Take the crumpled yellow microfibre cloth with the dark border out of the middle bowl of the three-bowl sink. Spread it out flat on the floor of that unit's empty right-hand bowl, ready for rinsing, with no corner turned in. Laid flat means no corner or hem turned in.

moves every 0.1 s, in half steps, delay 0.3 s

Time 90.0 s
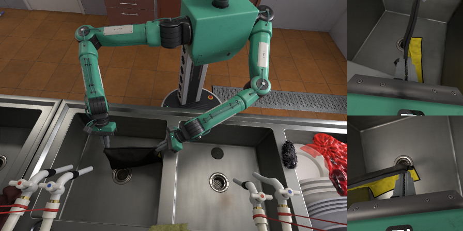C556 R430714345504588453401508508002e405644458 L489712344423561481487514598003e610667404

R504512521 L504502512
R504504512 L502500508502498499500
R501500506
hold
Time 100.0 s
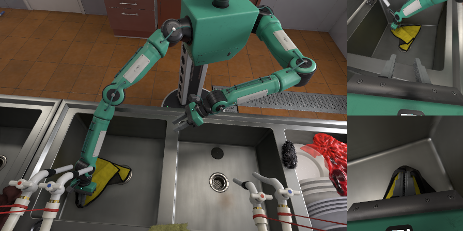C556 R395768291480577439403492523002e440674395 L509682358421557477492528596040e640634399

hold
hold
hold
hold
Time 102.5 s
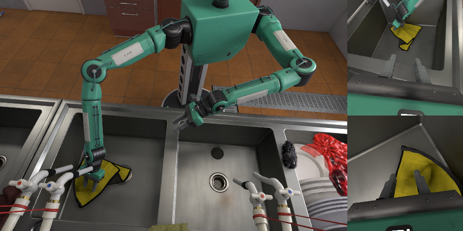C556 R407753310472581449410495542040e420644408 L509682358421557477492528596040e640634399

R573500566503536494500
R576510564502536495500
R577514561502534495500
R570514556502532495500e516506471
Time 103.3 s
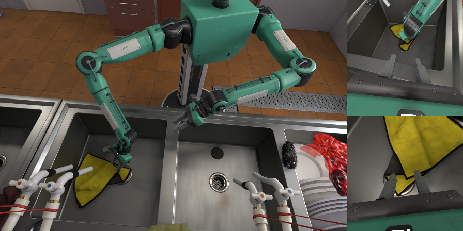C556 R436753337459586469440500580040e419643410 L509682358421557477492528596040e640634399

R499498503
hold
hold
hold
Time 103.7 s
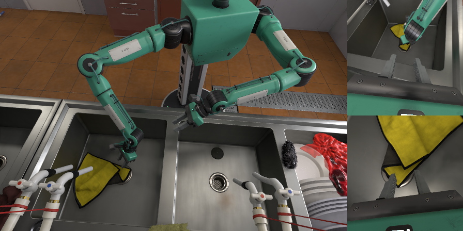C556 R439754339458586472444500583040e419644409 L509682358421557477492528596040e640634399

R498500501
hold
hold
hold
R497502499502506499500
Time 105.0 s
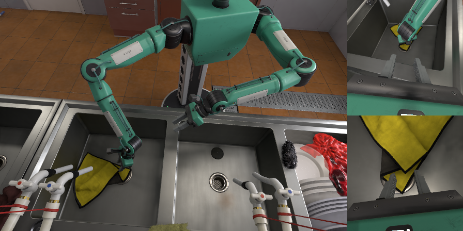C556 R437759336457589484464500593040e423646404 L509682358421557477492528596040e640634399

R493520499
R496508500
R498500501
hold
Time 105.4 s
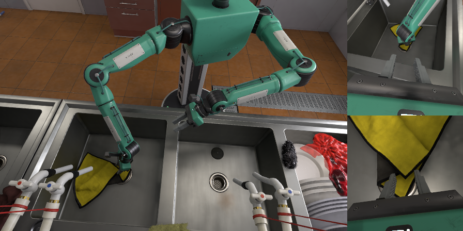C556 R434765335457589486468499595040e425649401 L509682358421557477492528596040e640634399

hold
R501498502
R501500502
R501502502
R501502502
R501502502498500501500
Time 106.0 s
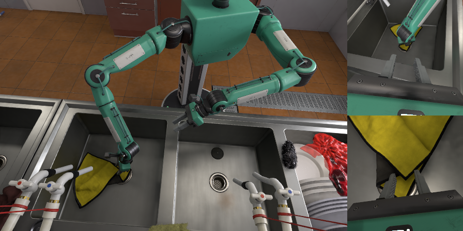C556 R433766335457589486468499595040e426650401 L509682358421557477492528596040e640634399

R501502502
R501502502e508500489
R501502502
R503502501
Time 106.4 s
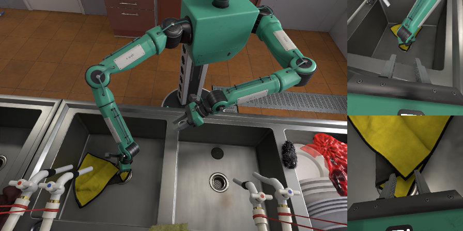C556 R433767335457589486468500595040e426651400 L509682358421557477492528596040e640634399

R502504504
hold
R499502503
R501502502
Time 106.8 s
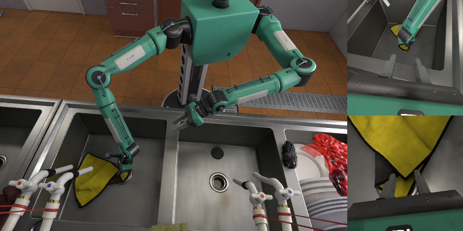C556 R433768335457589486468500595040e427650399 L509682358421557477492528596040e640634399

R501504502
R500502500
R501502502
R501500502
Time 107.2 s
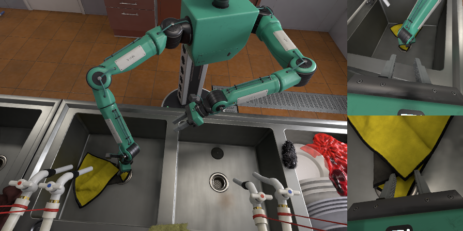C556 R433769335457589486468500595040e428651399 L509682358421557477492528596040e640634399

R501498502
hold
hold
hold
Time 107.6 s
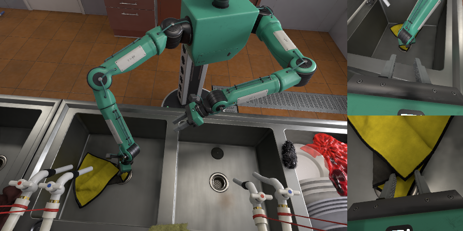C556 R433770335457589486468500595040e428652398 L509682358421557477492528596040e640634399

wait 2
R501496502500500500490
R500494500498502501490
R502494499497502499490
R502494499499500498490
R501496502500500500490
R501496502500500500490
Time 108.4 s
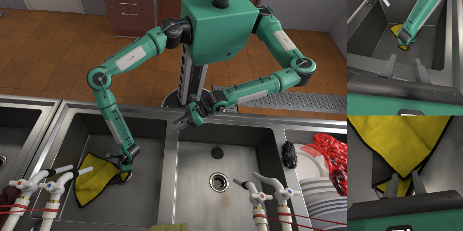C556 R433770335456589486469500595030e428651398 L509682358421557477492528596040e640634399

R501498502500500500491
R500496500500500500495
hold
hold
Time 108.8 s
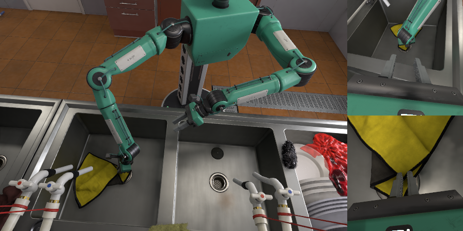C556 R434770335457589486469500595007e428651399 L509682358421557477492528596040e640634399

R504486500
R510472497498498501500
R522458491498494501500
R536454486497490499500
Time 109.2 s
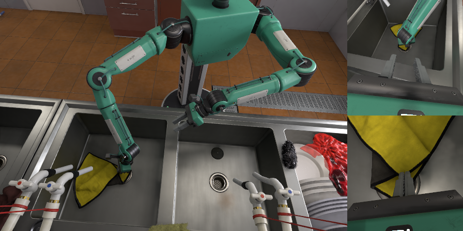C556 R434769335457589486469500595001e428651399 L509682358421557477492528596040e640634399

R539462484497490499495
R531474486497490499500
R519486492497494499500
R506494499
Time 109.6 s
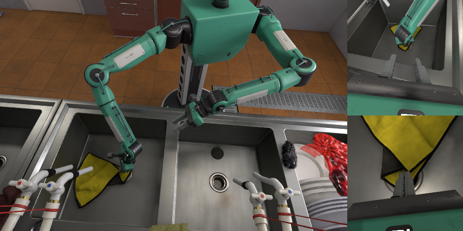C556 R439762332458589482464502593000e426649400 L509682358421557477492528596040e640634399

hold
hold
hold
hold
R496504505503502494526
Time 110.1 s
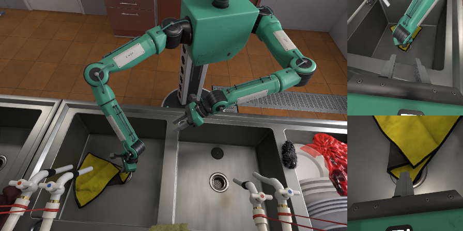C556 R442759330459589480461503592000e426648400 L509682358421557477492528596040e640634399

R489510508507502487500
R481518512510504481500
R481524515513504477500
R484524513510504481500
R489520508507502487500
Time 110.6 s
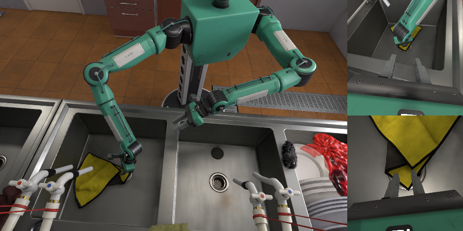C556 R440762332466593485463502593026e425648401 L509682358421557477492528596040e640634399

R492520506
R494520505
R496516505
R497510504e510504488
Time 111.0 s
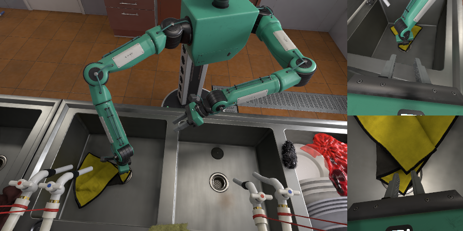C556 R437767333475597491465500594026e425649402 L509682358421557477492528596040e640634399

hold
R500498500
hold
hold
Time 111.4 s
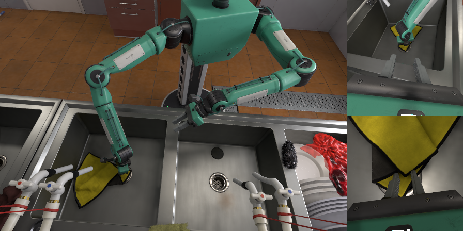C556 R436770334476597491465500594026e426650400 L509682358421557477492528596040e640634399

R504498503500502500490
R506498503499502498490
R505498504499500498490
R502498504500500500492
R501498502500500500493
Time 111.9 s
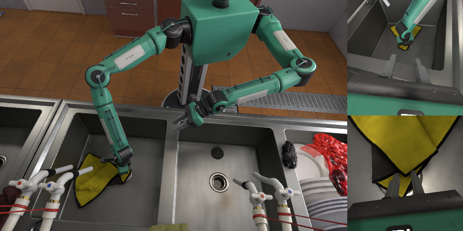C556 R436770334476597491466500594016e426650400 L509682358421557477492528596040e640634399

R501498502500500500495
hold
hold
R500488500500500500530
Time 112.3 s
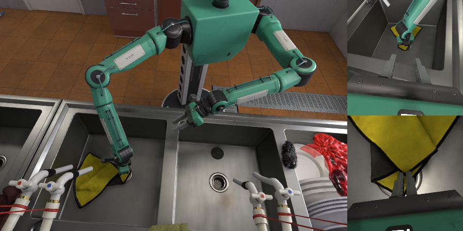C556 R437771334476597491465500594000e426650400 L509682358421557477492528596040e640634399

R497480499
R487476498
R480482497501500502500
R480496497
R486510498
